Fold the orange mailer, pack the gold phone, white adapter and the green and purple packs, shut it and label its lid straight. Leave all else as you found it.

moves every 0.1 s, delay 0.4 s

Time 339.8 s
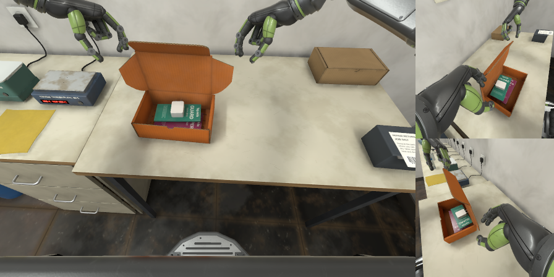C554 R525568367461585465441506580037t516522624i523574625m506574625r490540565l479539559e601535301 L438562363536589474433505426049t515486624i521416625m509428624r490460566l479461559e388531287 E500555

R507501490501519504500 L520493491514492492500i500501500m499501500
R507500490500519505500 L523493491515492491500t500494499i500502499m499503499r500500499l500500499
R506500489500518505500 L525494490515492491500t500501500i501500500m500501500r500500501l500501500
R506500489500519504500 L526494490514492491500t500497500i500503500m500502500r500499500l500500499
R506500489500519504500 L525494490514492492500t500502500i500501500m500499500r500500501l500500501e498489491
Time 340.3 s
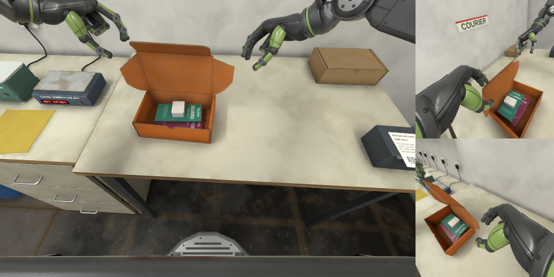C554 R528568362444581482471501596042t515518624i523575625m506575625r490540566l479539560e613532289 L443558362552586503448534422042t515481625i523423626m507425625r490460566l479461559e378535274 E500555

R504499492500515504500 L525495491513494492500m500499500
R502499496 L521495492510496493500
R501499499500502501500 L515496493508496495500
L511496495507496496500
L512497495508495496500e510482507
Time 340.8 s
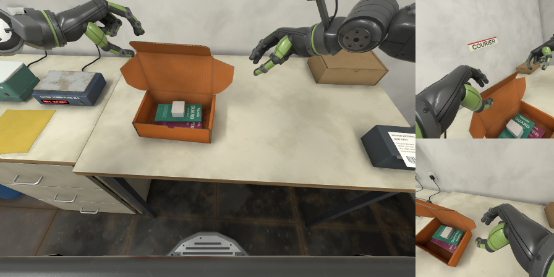C554 R531569358435576503505500600042t515518624i523575625m506575625r490540566l479539560e619528280 L457555359561572533467561428038t515479624i524426625m506427625r490460566l479461559e374536267 E500555

L519497492511494494500e510492514
L519497492511493493500e510497517
L511498495e506500511
L504498498502499499500
L500498499
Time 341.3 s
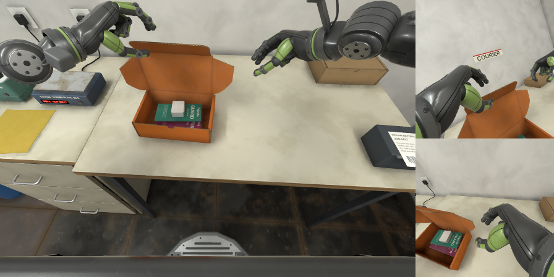C554 R531569357433574507511500599042t515518624i523575625m506575625r490540566l479539560e620528280 L466552356564557551481577439040t515480624i524425625m506426625r490460566l479461560e379520270 E500555

hold
hold
hold
R500498499 L501499498
R500498498
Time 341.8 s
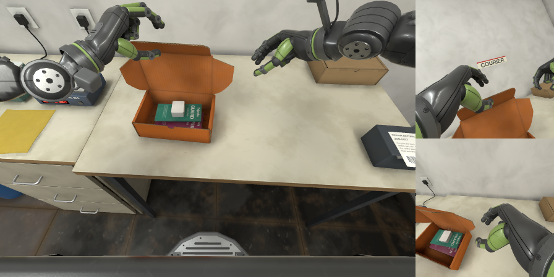C554 R531569357433574507511500599042t515518624i523575625m506575625r490540566l479539560e620528280 L471551355564550559487582444040t515480624i524425625m506426625r490460566l479461560e381520272 E500555

hold
hold
hold
B500503498
B501513490
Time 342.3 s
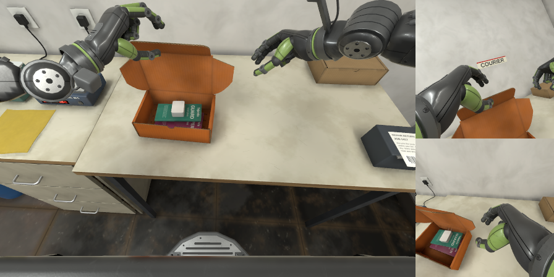C554 R531568357433574507511500599042t515518624i523575625m506575625r490540566l479539560e620528279 L471551355564550558487582444040t515480624i524425625m506426625r490460566l479461560e381520272 E500555

B503527479
B505537470
B505539470
B503532476
B501516488
L509497497
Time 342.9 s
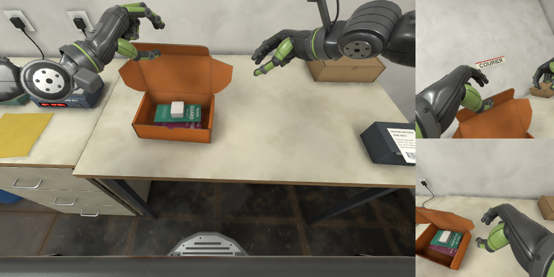C554 R530568357433574507511501599042t515518624i523575625m506575625r490540566l479539560e617528280 L470550355564550558486582444040t515480624i524425625m506426625r490460566l479461560e378520272 E500555

hold
hold
hold
R492498500
hold
